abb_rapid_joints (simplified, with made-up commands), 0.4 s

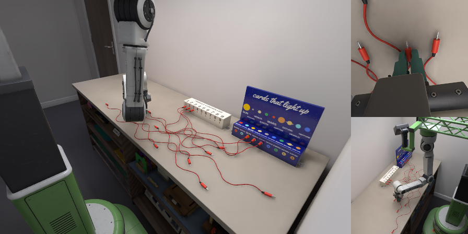R joints -21 -10 -44 110 -7 -102 -30, 483 279 26, 0 0 -100, 100 6 0, 10. Torso joints 585. Base. Camera -31 -629 576, 57 66 -50, 76 -65 0
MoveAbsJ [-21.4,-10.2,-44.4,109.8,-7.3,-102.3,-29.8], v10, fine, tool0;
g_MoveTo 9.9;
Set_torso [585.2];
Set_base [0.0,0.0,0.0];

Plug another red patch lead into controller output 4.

MoveAbsJ [-18.6,-10.0,-44.1,118.0,-7.5,-110.6,-20.0], v150, fine, tool0;
g_MoveTo 0.0;
Set_base [0.1,0.0,0.0];
